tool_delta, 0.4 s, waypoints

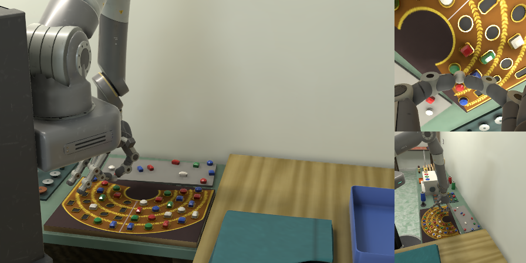R -224 826 1690, 0 100 1, -80 0 -61, 12, tips 0 -20 158, 30 118 163, 0 16 160, -30 118 163. Base. Camera 892, 1 37 93, 100 -2 0

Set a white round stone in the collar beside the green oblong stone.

R511586499499500500497t500501500i500502498m500498499r500502498 B500500500
